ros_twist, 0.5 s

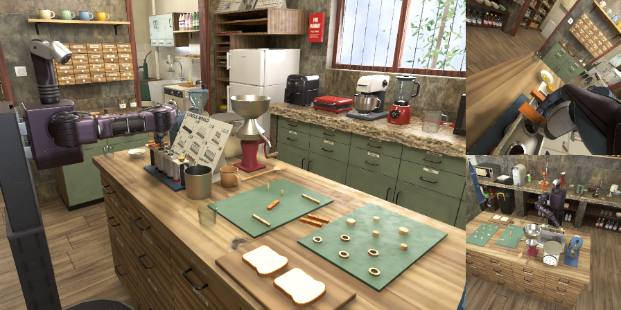R 503 132 1063, 1 0 -100, -5 100 0, 10, tips 13 26 104, 20 49 105, 5 49 106, -8 36 47, -18 35 42. Base. Camera -87 -1324 1537, 54 77 -33, 82 -58 -1

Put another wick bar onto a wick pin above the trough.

twist: {linear: {x: 0.001, y: -0.002, z: -0.011}, angular: {x: 0.02, y: -0.01, z: 0.00}}
gripper: {position: 0.000}
thumb: {thumb_x: 0.000, thumb_y: 0.000, thumb_z: 0.000}
index: {index_x: 0.000, index_y: 0.000, index_z: 0.000}
middle: {middle_x: 0.000, middle_y: 0.000, middle_z: 0.000}
ring: {ring_x: 0.000, ring_y: 0.000, ring_z: 0.000}
little: {little_x: 0.000, little_y: 0.000, little_z: 0.000}
cmd_vel: {linear: {x: 0.000, y: 0.000}, angular: {z: 0.000}}
